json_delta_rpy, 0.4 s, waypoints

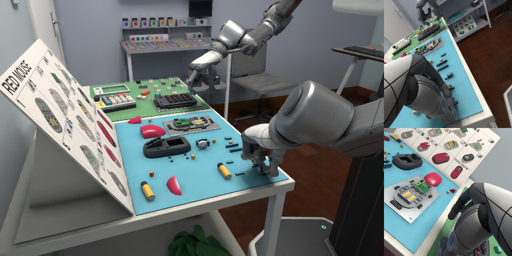R 476 -173 58, 11 12 -99, 85 50 16, 21, tips 15 25 122, 17 77 124, 7 47 81, -11 43 72. L 342 210 15, -5 -13 -99, -45 89 -9, 0, tips 18 -43 122, 19 -59 124, 7 -47 76, -11 -44 67. Base. Camera 495 720 363, 1 -90 -44, -100 -1 0

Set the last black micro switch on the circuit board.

{"right": {"position": {"x": -0.1, "y": 0.0, "z": 0.0}, "thumb": {"thumb_x": 0.2, "thumb_y": 0.0, "thumb_z": 0.0}, "index": {"index_x": -0.3, "index_y": -0.1, "index_z": 0.5}, "middle": {"middle_x": 0.0, "middle_y": -0.2, "middle_z": 0.4}, "ring": {"ring_x": -0.8, "ring_y": 0.0, "ring_z": -0.4}}, "left": {"position": {"x": 38.7, "y": -48.2, "z": 28.2}, "thumb": {"thumb_x": -0.1, "thumb_y": -2.2, "thumb_z": -0.9}, "index": {"index_x": 0.3, "index_y": 1.9, "index_z": -0.9}, "middle": {"middle_x": -0.1, "middle_y": 0.3, "middle_z": 0.2}, "ring": {"ring_x": 0.0, "ring_y": 0.0, "ring_z": 0.3}}, "base": {"forward": 0.1, "left": -0.1, "turn_left": 0.0}}
